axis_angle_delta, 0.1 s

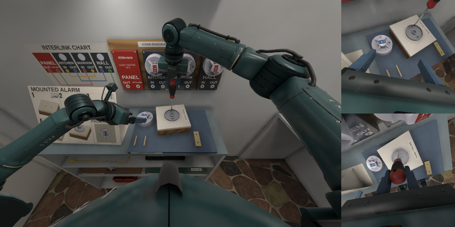R 565 -14 1077, 15 2 -99, -15 -99 -4, 33. L 463 155 994, 56 -42 -71, -59 -81 2, 105. Base. Head -1 45. Camera 111 -1 1353, 71 -1 -71, -1 -100 0

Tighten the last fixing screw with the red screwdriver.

right position: -0.1 -0.1 -0.1; rotation: -0.14 -0.04 0.99 23.4; gripper: 0.0
left position: 0.0 0.0 0.0
base: 0.0 0.0 0.0
